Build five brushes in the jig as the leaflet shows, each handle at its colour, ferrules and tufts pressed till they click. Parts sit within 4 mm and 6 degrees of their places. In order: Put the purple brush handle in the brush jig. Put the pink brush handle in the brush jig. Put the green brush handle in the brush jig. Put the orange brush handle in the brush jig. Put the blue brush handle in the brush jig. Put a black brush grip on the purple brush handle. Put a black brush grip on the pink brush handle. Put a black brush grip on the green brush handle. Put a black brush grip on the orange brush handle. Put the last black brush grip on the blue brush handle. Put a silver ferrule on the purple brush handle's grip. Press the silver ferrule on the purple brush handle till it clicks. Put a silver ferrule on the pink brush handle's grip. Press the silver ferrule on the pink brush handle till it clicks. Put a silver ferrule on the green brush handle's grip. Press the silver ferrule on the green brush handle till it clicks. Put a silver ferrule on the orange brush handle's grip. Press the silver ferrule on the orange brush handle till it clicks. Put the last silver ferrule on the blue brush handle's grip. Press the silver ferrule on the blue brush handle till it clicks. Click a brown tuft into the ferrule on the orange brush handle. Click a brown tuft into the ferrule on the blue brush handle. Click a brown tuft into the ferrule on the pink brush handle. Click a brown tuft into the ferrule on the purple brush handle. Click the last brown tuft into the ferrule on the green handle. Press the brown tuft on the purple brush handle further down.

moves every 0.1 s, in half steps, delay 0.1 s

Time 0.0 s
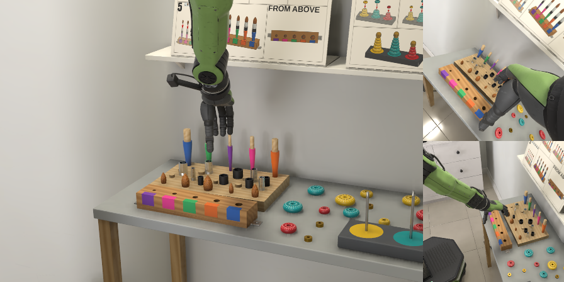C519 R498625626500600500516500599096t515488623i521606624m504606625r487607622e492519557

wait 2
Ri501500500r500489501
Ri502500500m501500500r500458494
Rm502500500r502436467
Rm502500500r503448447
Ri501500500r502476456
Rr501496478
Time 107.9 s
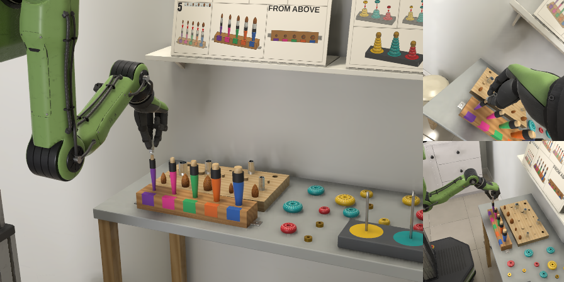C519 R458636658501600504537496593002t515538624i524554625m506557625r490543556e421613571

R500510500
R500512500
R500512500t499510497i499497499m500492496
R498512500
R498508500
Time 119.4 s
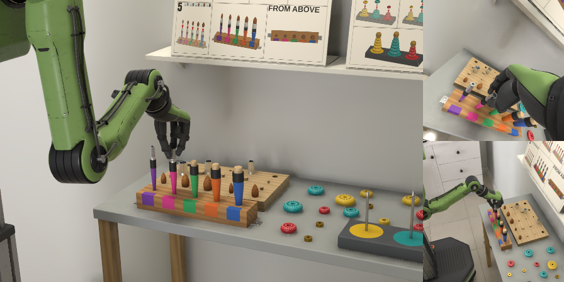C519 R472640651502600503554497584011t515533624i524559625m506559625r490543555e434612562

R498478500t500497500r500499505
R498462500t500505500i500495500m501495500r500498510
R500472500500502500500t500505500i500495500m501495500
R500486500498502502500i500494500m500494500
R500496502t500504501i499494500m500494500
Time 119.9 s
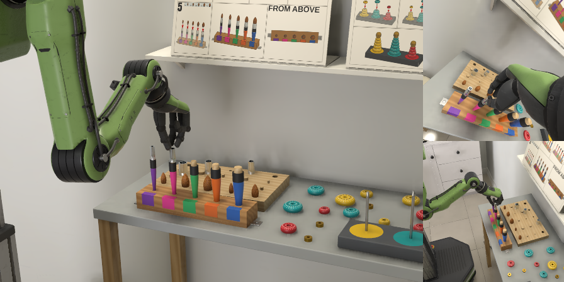C519 R472635651502600503554497584009t515534624i524558626m507558626r490540565e435612564

R500502502498500502500t500504500
R500504500496502501500t500504500i500494500m500494500
R500502500t500506499
R500506500498500502500t500505500
R500510500t500503500m500499499
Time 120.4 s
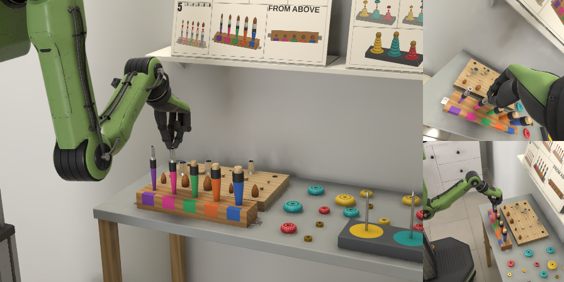C519 R472635651500600500555500584000t515540624i524551626m506551626r490541566e436612565

R498516500t501504498i499497498m500497498
R498526498t501503499i499497499m500499500r500500498
R499534496t501510496i498495498m500497499r500500497
R499540494498498502500t502517493i498492497m499495498
R499542494t502519493m499494498r500500497
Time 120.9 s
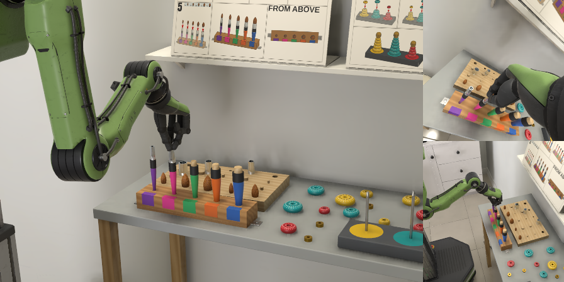C519 R471636651501600502555498584000t515541624i523549625m506548623r490541564e435612565

R501538494t502517493i497490496m499493498r500500497
R505528497
R504514499495502503500r500500497
R504502501
R504492501r500501497
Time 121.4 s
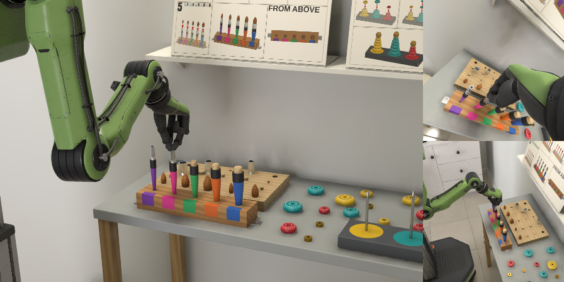C519 R471636651500600500555500584000t514542623i522547624m505546623r490541559e435612565

R502492500i499494497m501495498
Rr500501498
R498498500r500501499
Ri497494497
Rr500501499
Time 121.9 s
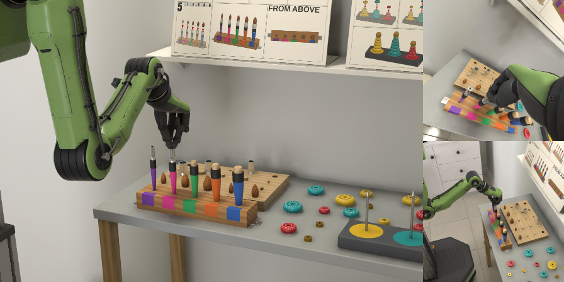C519 R471635651500600500555500584000t515543623i524547624m507548624r490542556e436612566

Ri497494497
R500504500
R500508500t501509497i499497498m499498498r499501498
R500516498t501501499i501500500m498502500r499501499
R499528496i501501500r500500502
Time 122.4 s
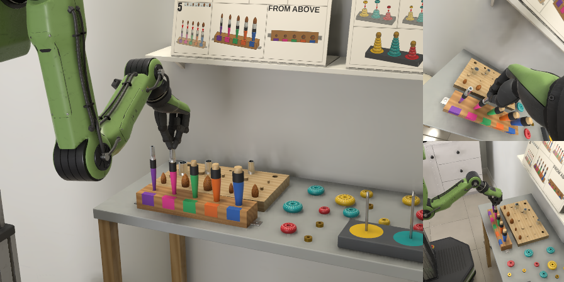C519 R472635652500600500555500584000t515542623i523548624m507548624r490543555e436612566

R499538494t501501499i501502501m499501501r500498504
R499546492496498501500t502505498i500501501m500500501r501498504
Rt503513496i500499500m500497499
R501544490494500503500t503518493i499497499m500495498r500501500
R503532492r500501498
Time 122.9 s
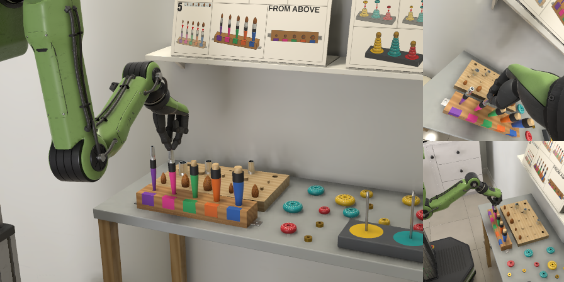C519 R471636652501600503554497584000t514540623i522545623m505547623r490542559e435612565

R505518493i499495499m500494498
R506506497494502503500t503518493i498495498m500493497
R504494499t503518494r500500499
R502492498i498496498m499495497
hold
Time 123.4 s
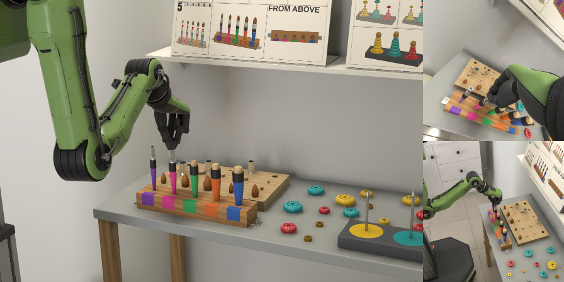C519 R471635651500600500555500583000t515542624i523547624m508547624r490543557e435612566

Rt502517493r500501499
hold
hold
R505490505500502500500
R511482510t502508496i499499498m500499498r500499502
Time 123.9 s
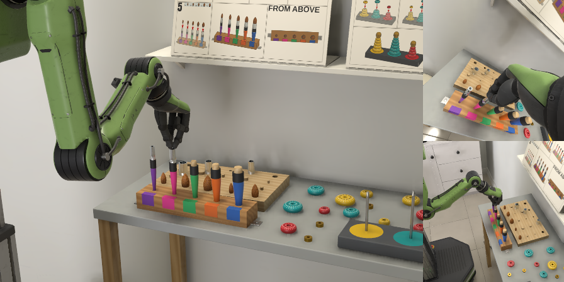C519 R472635651500600500555500583000t515544623i524548625m506548624r490544555e436612566

R525484526500506500500t501494500i501509501m500510501r500499505
R543494542500508500500i502507501m500508502r500497508
R559506555500510500500t501485501i502514501m500515502r500499506
R572518562500512500500t500484501i500514500m500514501r500499505
R576528563500512500500m500511500r500499503
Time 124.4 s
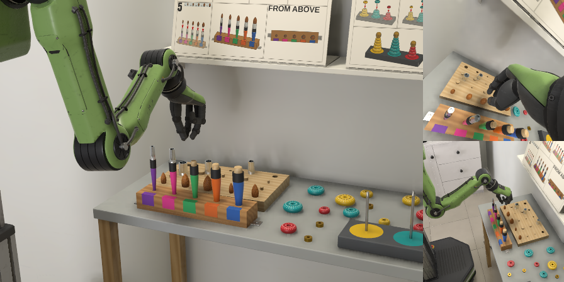C519 R483633662500600500561500579010t516534623i526559626m506561626r490541563e443611576

R574534561502510500500m500505500
R575540559502510498500t499499500i499501500m500500499
R573542554502508498500i499500500r500500501
R570544552500506498500
R568544548500506500500
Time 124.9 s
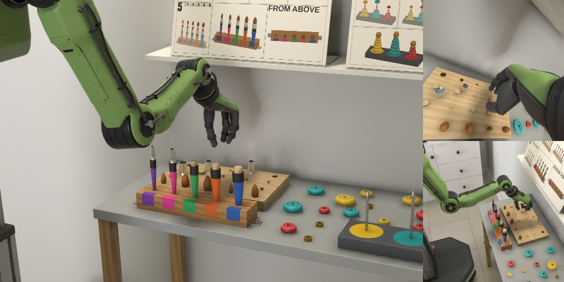C519 R503644678500600500568500573027t515526624i524568625m506568625r490540566e455606592

R563544543
R555542538502502498500
R546536533502502498500
R539530525
R528524518
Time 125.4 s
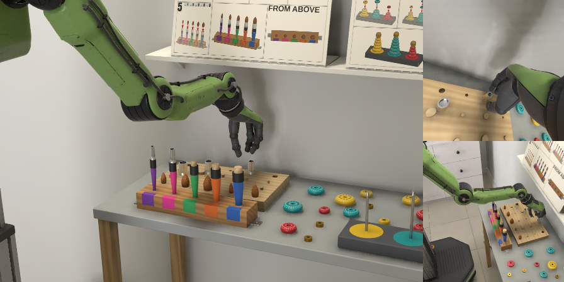C519 R518655689499600500570501571026t515526624i524568625m506567625r490540566e463596608

R517516508
R510510503
hold
R502500500
R500502500
